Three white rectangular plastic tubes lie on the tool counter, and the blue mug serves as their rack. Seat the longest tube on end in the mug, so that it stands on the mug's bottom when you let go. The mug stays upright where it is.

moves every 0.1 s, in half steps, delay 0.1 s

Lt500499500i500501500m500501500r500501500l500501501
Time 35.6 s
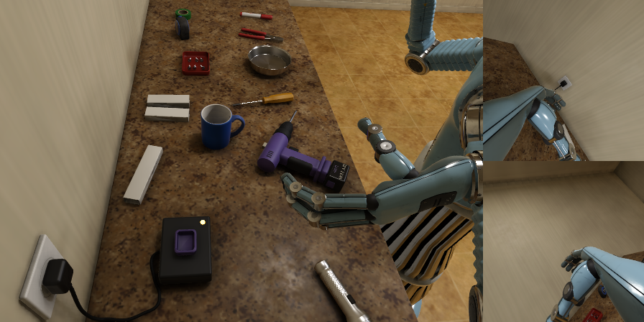C549 R567570473428518432431470565108t516523626i525655627m507655627r489656622l472656603e663640492 L533580321449510585578463551108t516477626i525345627m507345627r489344622l472344603e612631284

L488506511500506498500t500492502i500512500m500512500r500512500l500508503
L467514528499514496500t500490502i500512500l500509503
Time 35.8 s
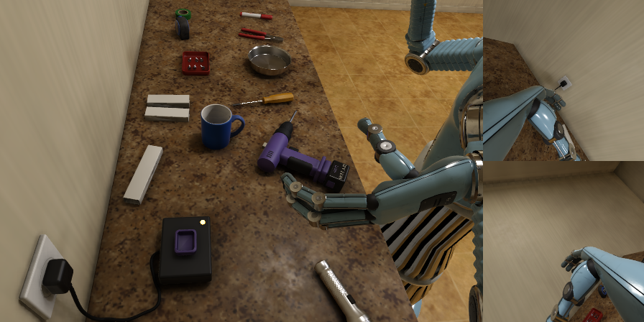C549 R568570473428518432431470565108t516523626i525655627m507655627r489656622l472656603e663640492 L532581322450510586579463550108t516475627i525349628m506348627r489348623l472347605e611631284

L445524547497522495500t500490500i500512500m500512500r500512500l500512501
L430532561494528493500t500488500i500512500m500512500r500512500l500511499
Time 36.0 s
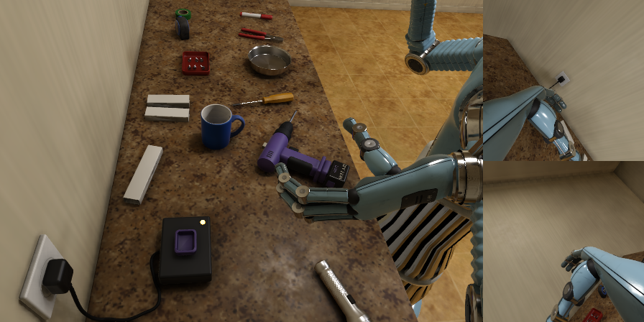C549 R567570473428518433431470566108t516523626i525655627m507655627r489656622l472656603e663640492 L527584327458512590582462543094t516467628i525357627m506357627r489357622l472355607e608631285

L425538566490530494500t500490499i500512500m500512500r500512500l500511499
L423540569487528495500t500492499i500512500m500512500r500512500l500510499
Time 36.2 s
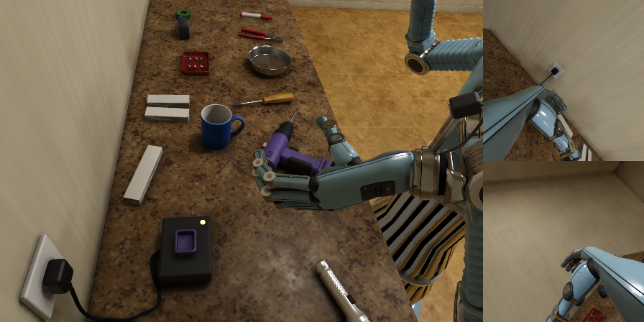C549 R567570473428518433431470566108t516523626i525655627m507655627r489656622l472656603e663640492 L519588335470516594585461534080t516462629i525366627m506366627r489365622l473364606e602630285

L423542569483528496500t500493499i500505500m500505500r500505500l500505500
L423542569479528497500t500491500i500504500m500504500r500504500l500503500
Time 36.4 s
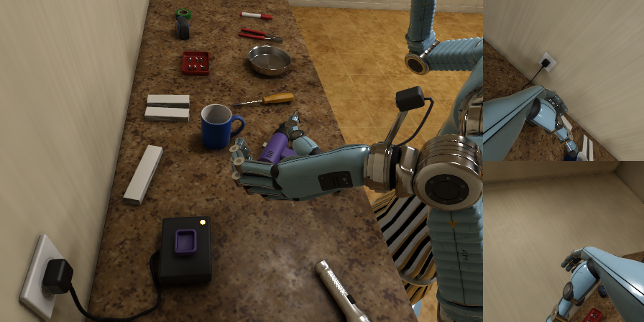C549 R567570473428518433431470566108t516523626i525655627m507655627r489656622l472656603e663640492 L511593343481522596588461526069t516458628i525372627m506371627r489371622l473369606e595628286

L427544566477526499500t500499500m500501500
L429544566474526502500t500494501i500507500m500504500
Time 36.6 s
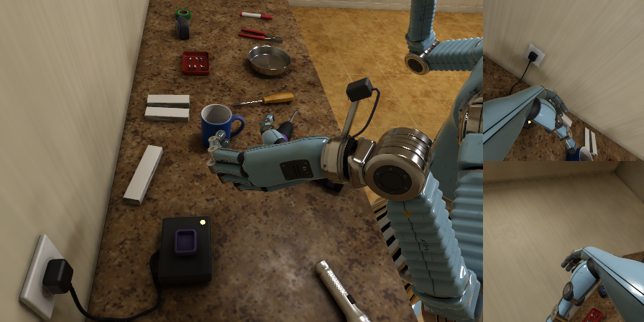C549 R567570473428518433431470566108t516523626i525655627m507655627r489656622l472656603e663640492 L505597348490529595590462521065t516453628i525372627m506372627r489372622l473369606e592626287

L432542563472524502500t500498500i500501500m500501500
L436542560472522504500t500492500i500504500m500502500
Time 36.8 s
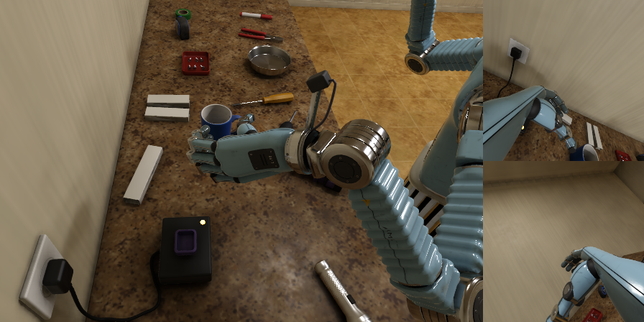C549 R567570473428518433431470566108t516523626i525655627m507655627r489656622l472656603e663640492 L496604357502541591592465514059t516451628i525376627m506374627r489373622l473370606e582619289

L441542557471522507500t500497499i500497500m500499500
L445540554469520507500t500498500i500501500m500501500
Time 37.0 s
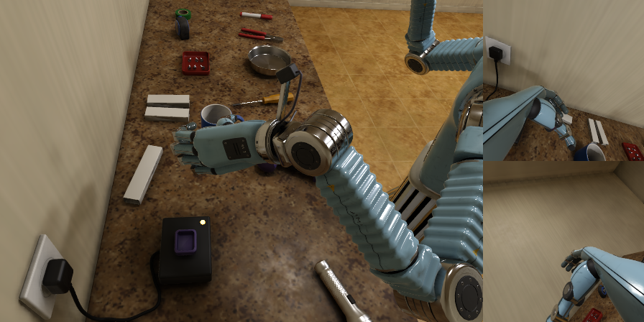C549 R567570473428518433431470566108t516523626i525655627m507655627r489656622l472656603e663640492 L489609363509550586594468509056t516448628i525376627m506374627r489373622l473370606e575614291

L448538553467518508500i500497500m500499500
L452536550467518510500
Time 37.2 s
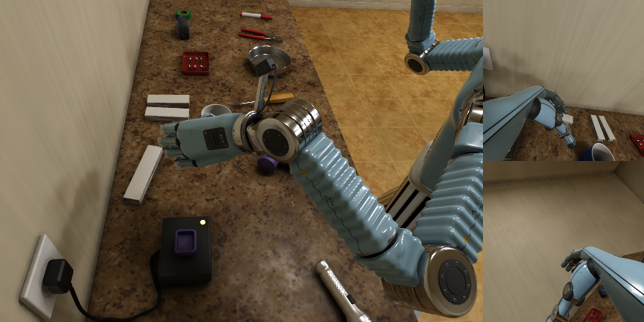C549 R567570473428518433431470566108t516523626i525655627m507655627r489656622l472656603e663640492 L483614369514561578595471505056t516448628i525376627m506374627r489373622l473370606e569608294

L455536547468516511500
L459536544468516511500
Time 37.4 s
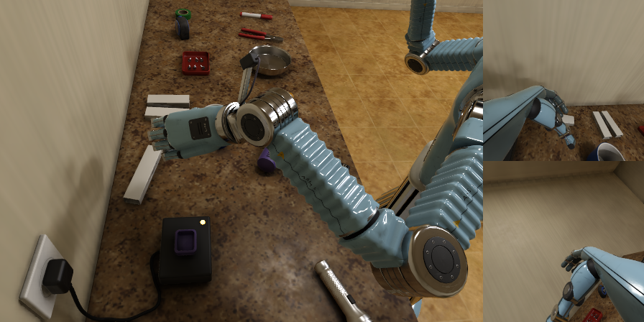C549 R567570473428518433431470566108t516523626i525655627m507655627r489656622l472656603e663640492 L479619374517570569597475502058t516448628i525374627m506373627r489373622l473370606e564603298

L462534541468516511500
L463532537468514513500
